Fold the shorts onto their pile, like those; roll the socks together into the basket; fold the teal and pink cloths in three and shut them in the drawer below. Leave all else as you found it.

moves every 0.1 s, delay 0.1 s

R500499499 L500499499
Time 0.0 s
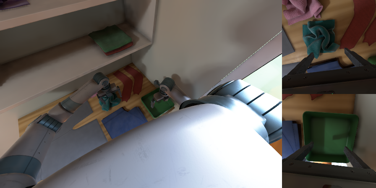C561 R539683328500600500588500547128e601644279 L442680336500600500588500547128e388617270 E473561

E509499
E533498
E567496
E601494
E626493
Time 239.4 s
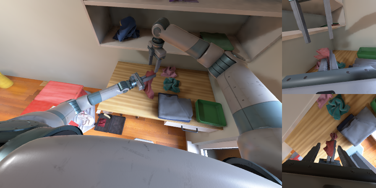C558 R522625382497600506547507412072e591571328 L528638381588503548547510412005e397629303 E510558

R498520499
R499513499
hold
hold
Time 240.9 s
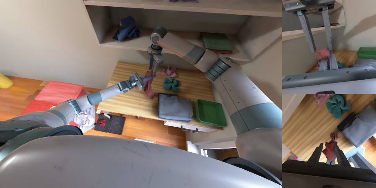C558 R522633382497600506547507412050e590576327 L528638381588503548547510412005e397629303 E510558

R502500495500500501490
R503500495500500501493
R503500495
R503500495500500500490
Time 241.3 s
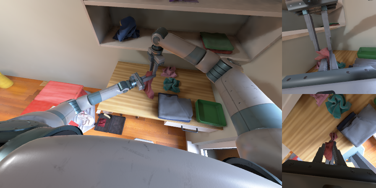C558 R522633381497600506547507412033e592577326 L528638381588503548547510412005e397629303 E510558

R503500495
R502500495500500500493
R502500495
R502500495500500500492
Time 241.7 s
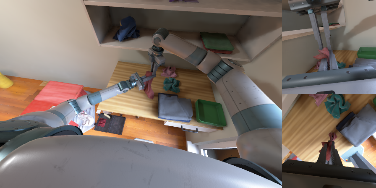C558 R523633380497600506547507412016e593577326 L528638381588503548547509412005e397629303 E510558

hold
R502500497501500500495
hold
R501499498
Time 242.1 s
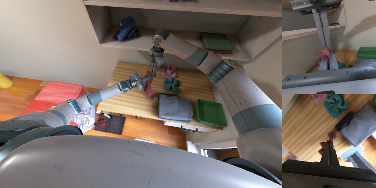C558 R523633378497600506548507412004e594578325 L528638381588503548547509412005e397629303 E510558

hold
hold
hold
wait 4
L501499498500500500515
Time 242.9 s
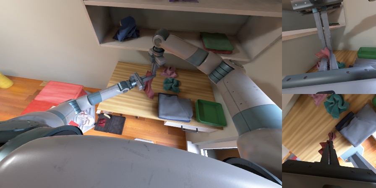C558 R524633378497600506547507412004e594578325 L528638381588503548547509412005e397629303 E510558

hold
hold
hold
hold
